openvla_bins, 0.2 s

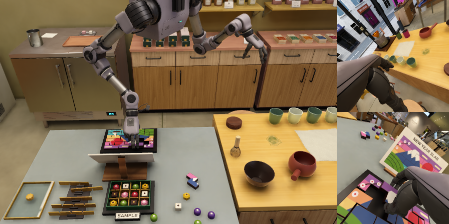R -164 154 1379, 2 82 57, 2 57 -82, 45, tips 15 17 124, 23 77 126, 5 77 125, -12 42 56, -28 39 51. L 492 -307 1557, 1 82 57, -83 -32 47, 96, tips 15 12 123, 26 -105 124, 5 -106 125, -16 -106 122, -40 -102 103. Base. Camera 953, -1 -82 -57

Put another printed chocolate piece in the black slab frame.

128 131 130 128 128 128 82 127 128 128 128 128 128 128 128 128 128 129 127 128 129 127 128 128 128 128 128 128 255 128 128 128 128 128 128 128 128 128 128 128 128 128 128 128 128 128 128
